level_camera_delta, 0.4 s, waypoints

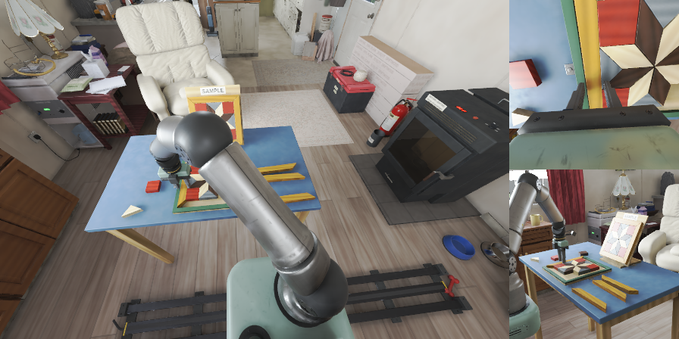R -313 649 427, 0 100 0, 99 0 10, 36. Base. Camera 690, 0 78 62, 100 0 0

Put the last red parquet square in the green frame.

R497486500500500500500 B500500500
